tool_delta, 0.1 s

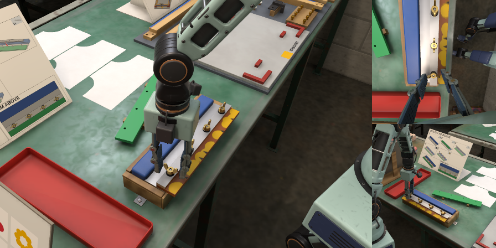R -1 607 481, 1 100 -1, 96 -1 -27, 44. Base. Camera 1520, 4 70 71, 100 -5 0

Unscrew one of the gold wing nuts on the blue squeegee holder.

R500500499501500558500 B500500500
